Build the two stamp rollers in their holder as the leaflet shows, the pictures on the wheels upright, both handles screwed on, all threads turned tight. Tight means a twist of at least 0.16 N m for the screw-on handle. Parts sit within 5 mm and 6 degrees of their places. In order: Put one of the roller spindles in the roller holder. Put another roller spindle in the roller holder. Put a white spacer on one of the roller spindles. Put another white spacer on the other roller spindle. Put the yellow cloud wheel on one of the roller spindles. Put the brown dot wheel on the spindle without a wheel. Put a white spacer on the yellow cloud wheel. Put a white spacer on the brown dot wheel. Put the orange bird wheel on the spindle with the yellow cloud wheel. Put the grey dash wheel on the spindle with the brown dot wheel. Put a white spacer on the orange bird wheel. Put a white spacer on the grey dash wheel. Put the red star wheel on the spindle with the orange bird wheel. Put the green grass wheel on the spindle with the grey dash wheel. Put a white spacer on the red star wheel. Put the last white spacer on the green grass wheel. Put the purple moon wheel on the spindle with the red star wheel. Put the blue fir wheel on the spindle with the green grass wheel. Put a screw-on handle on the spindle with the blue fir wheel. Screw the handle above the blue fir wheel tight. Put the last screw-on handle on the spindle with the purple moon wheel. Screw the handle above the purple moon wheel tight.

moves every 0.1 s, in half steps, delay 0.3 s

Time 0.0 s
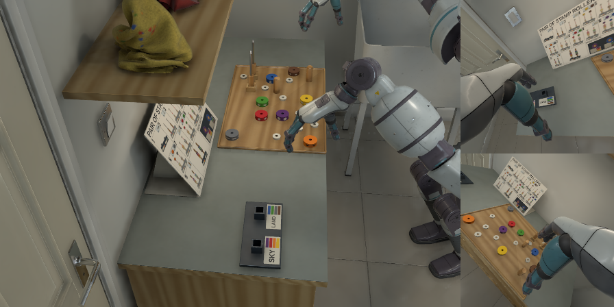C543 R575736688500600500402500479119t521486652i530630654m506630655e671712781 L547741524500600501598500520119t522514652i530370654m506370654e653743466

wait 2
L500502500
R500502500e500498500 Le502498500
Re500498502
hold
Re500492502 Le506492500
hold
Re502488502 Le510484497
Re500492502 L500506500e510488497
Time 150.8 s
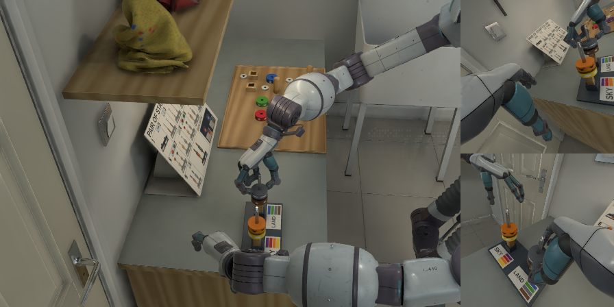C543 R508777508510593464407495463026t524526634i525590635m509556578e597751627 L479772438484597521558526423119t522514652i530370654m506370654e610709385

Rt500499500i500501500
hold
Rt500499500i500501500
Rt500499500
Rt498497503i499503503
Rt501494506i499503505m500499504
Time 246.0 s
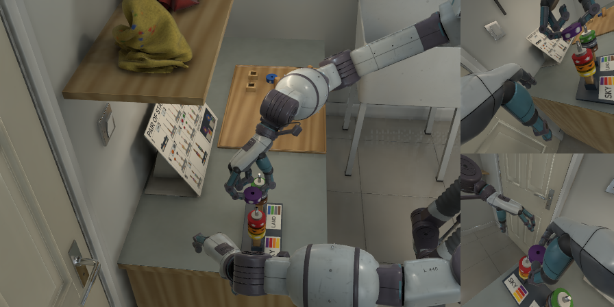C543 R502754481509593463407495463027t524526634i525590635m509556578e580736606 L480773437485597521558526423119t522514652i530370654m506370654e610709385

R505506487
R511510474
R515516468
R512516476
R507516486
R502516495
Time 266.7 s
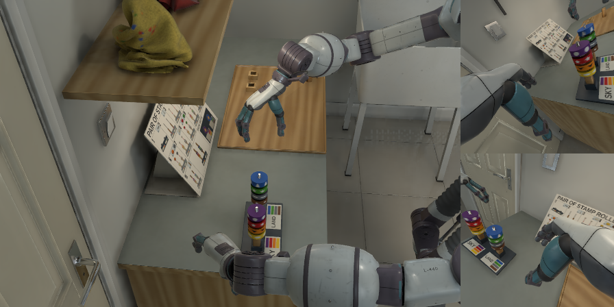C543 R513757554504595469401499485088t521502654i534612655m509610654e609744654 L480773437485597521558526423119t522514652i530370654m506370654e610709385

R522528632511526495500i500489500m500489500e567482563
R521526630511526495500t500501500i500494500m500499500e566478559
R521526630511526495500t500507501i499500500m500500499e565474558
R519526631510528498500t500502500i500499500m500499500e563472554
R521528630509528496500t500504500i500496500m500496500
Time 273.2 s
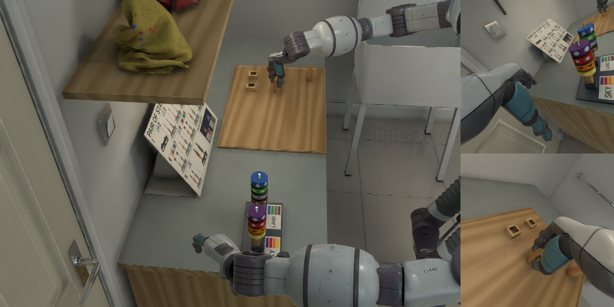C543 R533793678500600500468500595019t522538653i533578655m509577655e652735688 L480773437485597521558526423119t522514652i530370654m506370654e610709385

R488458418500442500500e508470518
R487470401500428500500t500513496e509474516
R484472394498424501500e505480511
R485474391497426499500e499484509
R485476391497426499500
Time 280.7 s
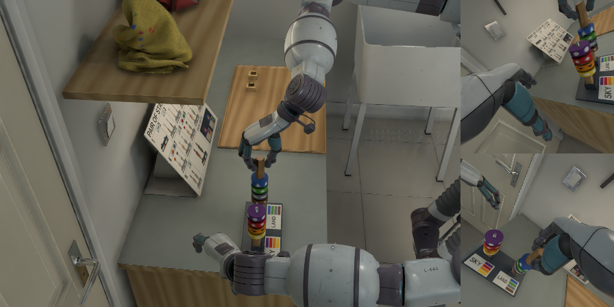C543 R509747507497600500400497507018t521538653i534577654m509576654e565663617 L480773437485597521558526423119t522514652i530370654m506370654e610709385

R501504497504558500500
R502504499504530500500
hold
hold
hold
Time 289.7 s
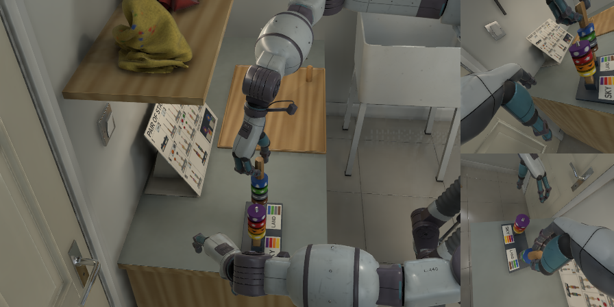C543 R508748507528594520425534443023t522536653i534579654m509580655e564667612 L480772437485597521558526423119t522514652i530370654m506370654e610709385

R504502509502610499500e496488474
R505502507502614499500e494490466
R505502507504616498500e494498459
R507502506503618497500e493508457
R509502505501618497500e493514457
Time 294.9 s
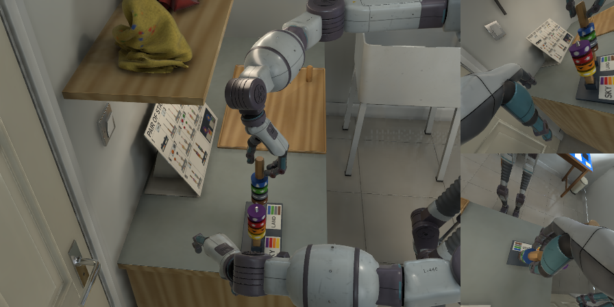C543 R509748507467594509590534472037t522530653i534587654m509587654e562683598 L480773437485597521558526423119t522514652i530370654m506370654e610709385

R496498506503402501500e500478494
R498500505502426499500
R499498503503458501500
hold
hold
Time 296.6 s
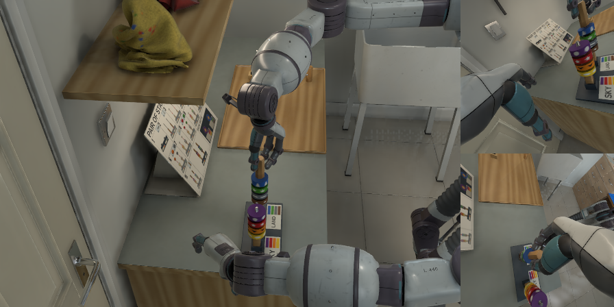C543 R509748508476594476567534566025t521535654i534580655m509580655e562678594 L480773437485597521558526423119t522514652i530370654m506370654e610709386

Rm499492497
R500502500i499493498
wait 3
R499502498500502500500
R501502497500520500500
R503502497498546501500
R502502495498578501500e499514503
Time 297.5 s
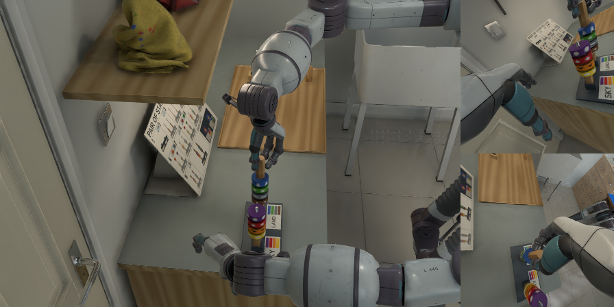C543 R509748508476594476567534566022t521538653i534580654m508581654e562678594 L480773437485597521558526423119t522514652i530370654m506370654e610709386

R501502493498604501500
R500502489500616500500e501516508
R498502490500620500500e502514516
R496502491498620501500e504512526
R495502493499622503500e505510537
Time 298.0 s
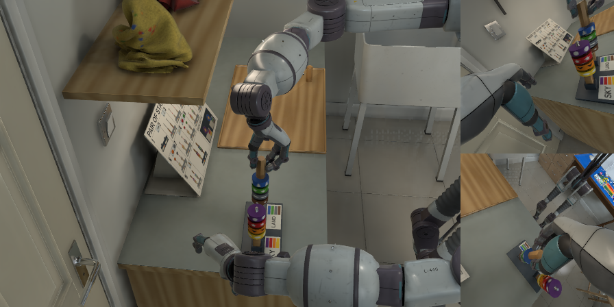C543 R510748507467594494592534518022t521538653i534579654m508581654e561681594 L480773437485597521558526423119t522514652i530370654m506370654e610709385

R493502494499620503500e504504542
R493502494498616501500e504500546
R492500497498612501500e505494548
R491502499499610503500
R490502502499608503500e505482543
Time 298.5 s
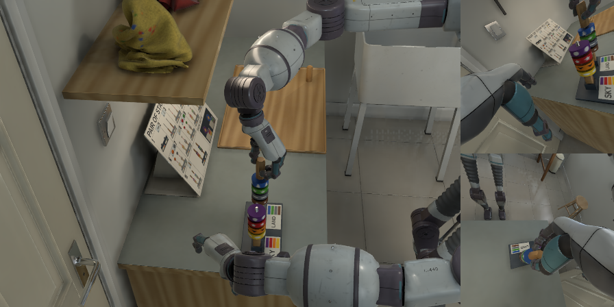C543 R509748506478594527561535429022t521537653i533579654m508581654e562683599 L480773437485597521558526423119t522514652i530370654m506370654e610709385

R490502502499604503500e505476539
R493502503499602503500e505474533
R493502505501600502500e504472526
R494502507501600502500e504470520
R494502507500600500500e504486514
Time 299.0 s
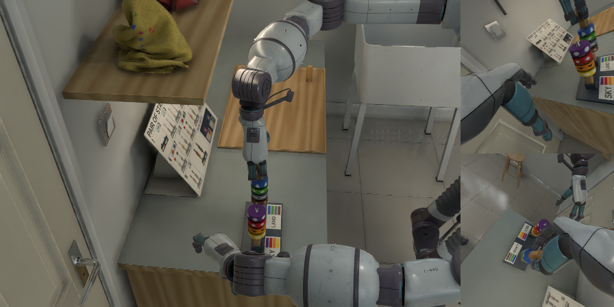C543 R509748506509594534478535409022t521537653i533579654m508581654e563679609 L480773437485597521558526423119t522514652i530370654m506370654e610709385

R494502507500600500500e501492508
R497502508502602499500
R498502510503602501500
R500500506503604501500e498484484
R501502508502608499500
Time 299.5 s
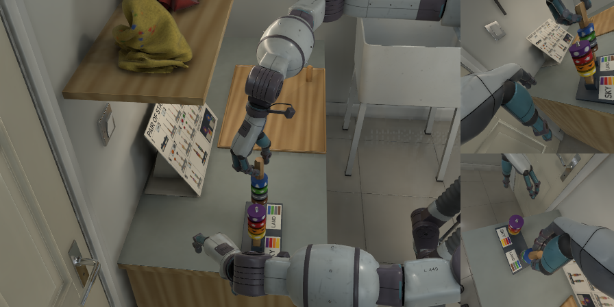C543 R508748507531594514416534458022t521537653i533579654m508581654e564675613 L480773437485597521558526423119t522514652i530370654m506370654e610709385

R503502507502614499500e495490467
R503502507502616499500e493496462
R505500507504618498500e493502457
R507502506503620497500e492514456
R508500503501616497500e493518457
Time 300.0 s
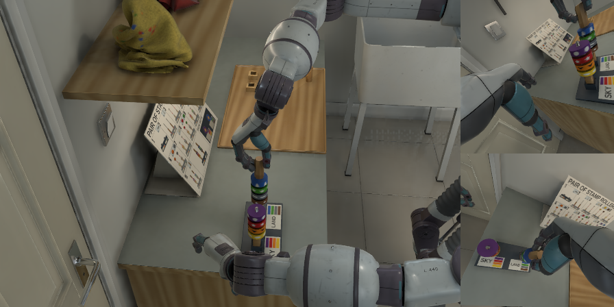C543 R508748508530594483417534544022t521537653i533579654m508581654e563672610 L480773437485597521558526423119t522514652i530370654m506370654e610709385

R507500501502596499500
R506500500502572499500
R504500498501540497500
hold
hold
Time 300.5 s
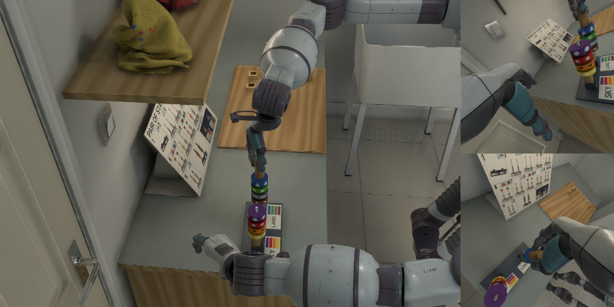C543 R509748508504594466487534593022t521538653i533579654m508581654e562675601 L480773437485597521558526423119t522514652i530370654m506370654e610709385

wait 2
Rt501507498i500498499m500496498
Rt499500500i500499500m500499500
Rt500499500i500501500m500501500
hold
Rt500499500i500501500m500502500
Ri500501500m500502500
Rt500495500i500505500m500505500
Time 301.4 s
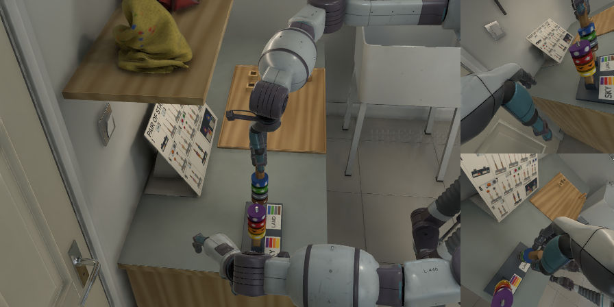C543 R509748508501594466498534594024t520536653i534580654m508582654e562677599 L480773437485597521558526423119t522514652i530370654m506370654e610709385

Rt501493500i500507500
Rt501495500m500502500
Ri500502500
hold
hold
R498500501500488500500
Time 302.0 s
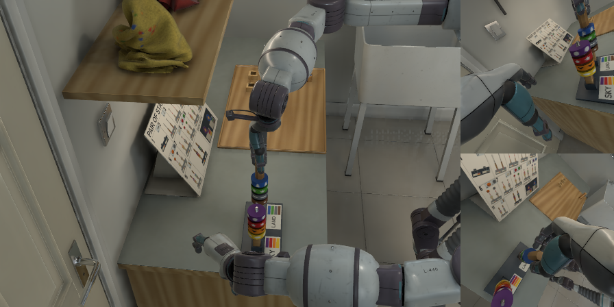C543 R509748508501594466498534594037t521530653i534587654m508587655e562677599 L480773437485597521558526423119t522514652i530370654m506370654e610709385

R496500502500466500500e502488510
R496500500500436500500
R495500498498406501500e504478531
R494502496498388501500
R493500494498380501500e505484539
R495500493500380500500e505490537
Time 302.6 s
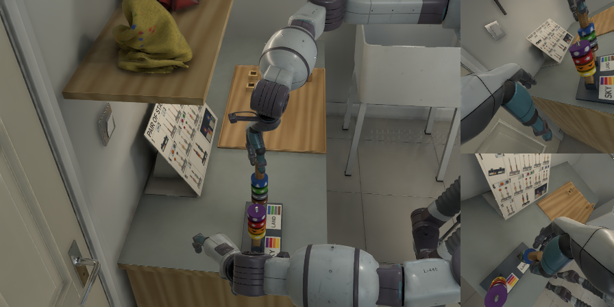C543 R508748508509594467477534591037t521530653i534587654m508586654e562675601 L480772437485597521558526423119t522514652i530370654m506370654e610709385

R497500493498382501500e506498536
R497500493498388501500e506506534
R501498491496392502500e504510526
R503500492497394499500e504516520
R502500495497398499500
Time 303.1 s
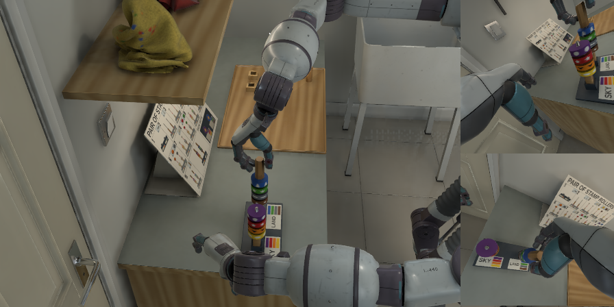C543 R508748507533594491411535528037t521529653i534587654m508586654e563672609 L480773437485597521558526423119t522514652i530370654m506370654e610709385

R503500492497400499500
R506504493497400499500e500526500
R506500493497400499500e499522492
R505498496497400499500e498522486
R507500497499400498500
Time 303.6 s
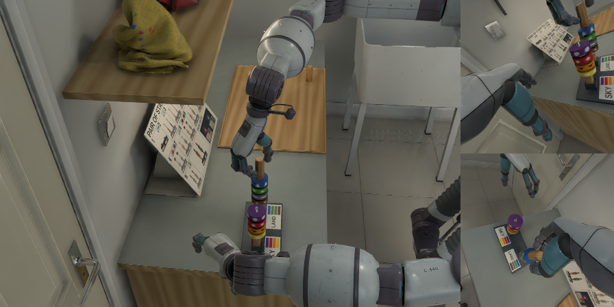C543 R508748507528594521424535446037t521529653i534587654m508586654e564676613 L480773437485597521558526423119t522514652i530370654m506370654e610709385

R508500499499400498500
R508500499499398498500e495520467
R509502501499394498500e495514461
R507500501502390499500e495508457
R506498504502388499500
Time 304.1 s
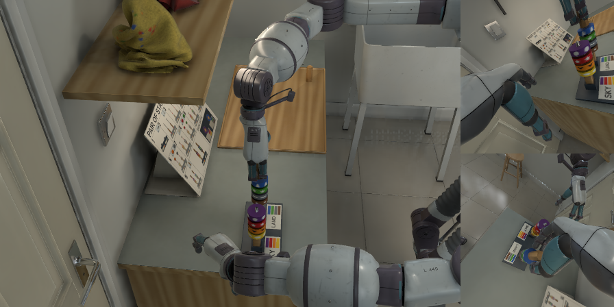C543 R509748507502594534494534406037t521529653i534587654m508586654e563682609 L480773437485597521558526423119t522514652i530370654m506370654e610709385

R506500504502386499500e494502455
R506500508502384499500
R504500509502382499500e495486463
R502502510504380498500e498484468
R499500509504380500500e498478475
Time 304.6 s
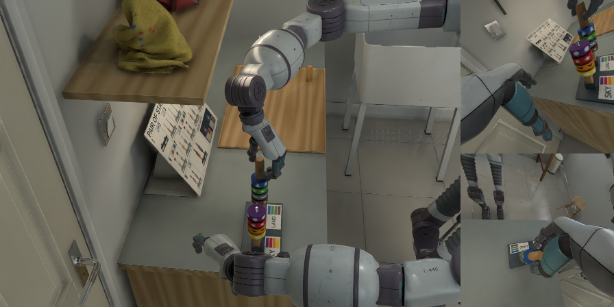C543 R509748507473594520574534442037t521529653i534587654m508586654e562685600 L480773437485597521558526423119t522514652i530370654m506370654e610709385

R499500509503380501500e498478486
R497498508503396501500e498478494
R498498505503418501500
R500502504503450501500
R498498501503478501500
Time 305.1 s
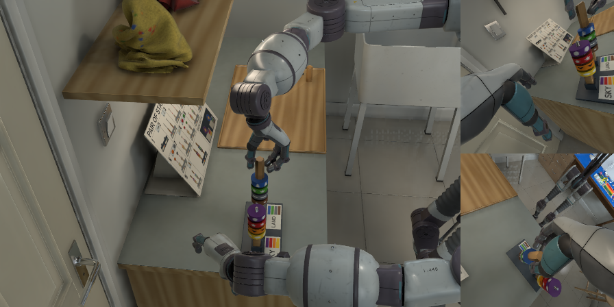C543 R509748507469594486587534536037t521529653i534587654m508586654e562681595 L480773437485597521558526423119t522514652i530370654m506370654e610709385

R498498501
hold
Rt500501500i500501500
Rt500505500i500498500m501496500
Rt500506500i500496500m501495500
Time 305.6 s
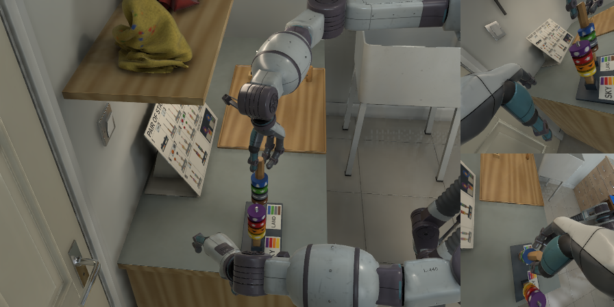C543 R509748508477594475565534568037t521529653i534587654m508586654e561679594 L480773437485597521558526423119t522514652i530370654m506370654e610709385

Rm500495500
Rt500505500i500496500m500495500
Rt500504500i500496500m500495500
Rt500499500m500498500
Ri500496500m500500499
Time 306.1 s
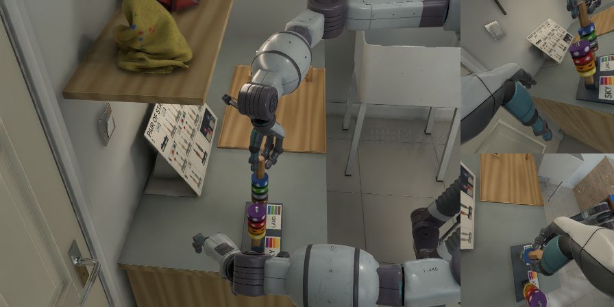C543 R509748508476594476565534568027t521535653i534583654m509581654e561679594 L480773437485597521558526423119t522514652i530370654m506370654e610709385

Rt500503499i500501500m500498499
Rt501509498i500499500m500496499
Rt501514497i499498499m500494498
Rt501512497i499496499
R498502501m499493498
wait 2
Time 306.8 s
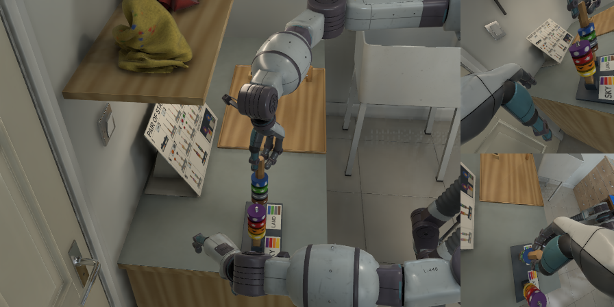C543 R509748508476594476565534568024t522536653i534581654m509580655e561679594 L480773437485597521558526423119t522514652i530370654m506370654e610709385

Rt501512497
Rt501513497i499496499m500492497
R502502499498514501500t501514497i499495499
R501502497498538501500m500491497
R502502495500570500500e501510497
R501502493501598502500
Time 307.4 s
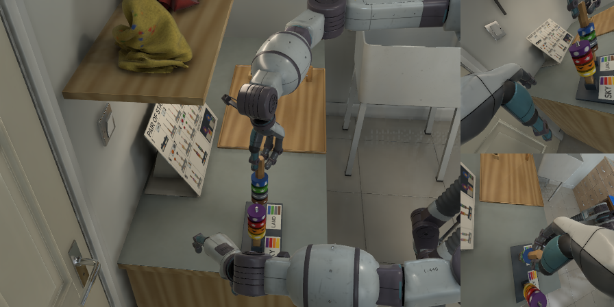C543 R509748508477594476565534568023t522537653i533580654m509580655e561679594 L480773437485597521558526423119t522514652i530370654m506370654e610709385

R501502491501614502500e502516506
R501502491498620501500e502518516
R497502493498622501500e502514525
R495502493498622501500e503512533
R493502494498622501500e503508540
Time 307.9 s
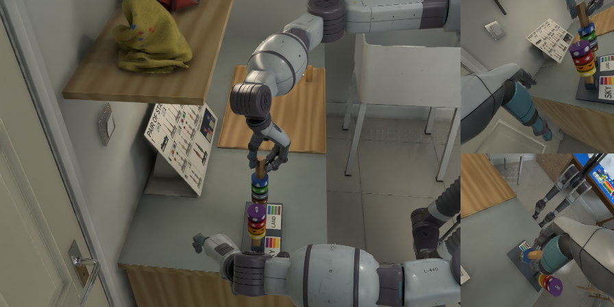C543 R510748507466594495593534515023t522537653i533580654m509580655e562682594 L480773437485597521558526423119t522514652i530370654m506370654e610709385

R493502494499618503500e505502543
R494502496499614503500e504498546
R493502499499610503500t500514496
R492502501498606501500e505488543
R493502503498604501500e505480539
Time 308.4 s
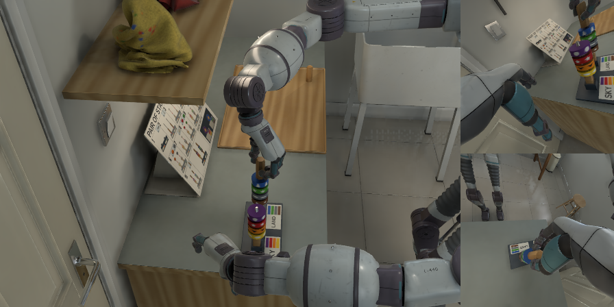C543 R509748506479594527559534427023t522537654i533580654m509580655e562684600 L480773437485597521558526423119t522514652i530370654m506370654e610709385

R491502504501602502500e506476534
R493502505501602502500e503476529
R493502505501602502500e503474523
R494502507501602502500e502486516
R496502506500600500500
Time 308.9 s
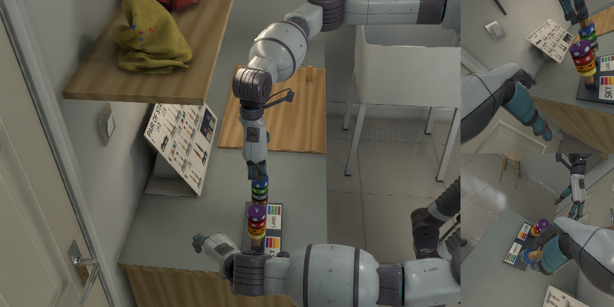C543 R508748507509594533476534409023t521537653i533580654m509580655e563680610 L480773437485597521558526423119t522514652i530370654m506370654e610709385

R497502508502602499500
R498502510502604499500
R499502507502604499500e496484486
R501502508502608499500
R503502507502612499500e494492470
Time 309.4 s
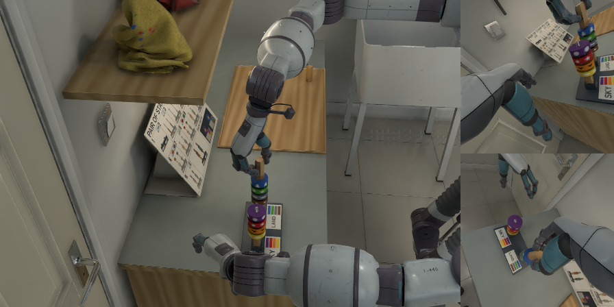C543 R508748507531594514414534461023t521536653i533580654m509580655e564677614 L480773437485597521558526423119t522514652i530370654m506370654e610709385

R505502507502616499500e494500464
R505502507502620499500e494504459
R507502506501622497500e492514456
R508502503501620497500e494520455
R508502503503606497500
